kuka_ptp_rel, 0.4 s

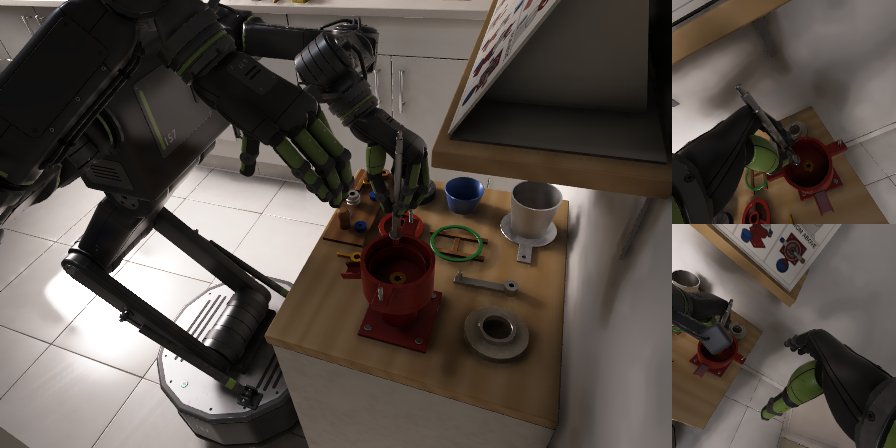R joints 116 54 -75 105 -95 97 -130, 467 -242 392, 0 0 -100, 100 0 0, 96, tips 15 -12 123, 21 106 124, 4 106 125, -13 107 122, -28 104 102. L joints 85 6 -69 89 46 -88 82, 540 -102 246, 7 -27 -96, -100 -3 -6, 4, tips 16 -36 124, 24 -52 126, 6 -56 125, -10 -43 56, -22 -42 51. Torso joints 340. Base. Camera 687 -588 686, -34 66 -68, 92 37 -10

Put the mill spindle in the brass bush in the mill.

L: PTP_REL {A1 -4.58, A2 -1.20, A3 -2.86, A4 -1.50, A5 -4.70, A6 3.72, A7 1.24}
L: GRIP(0.0)
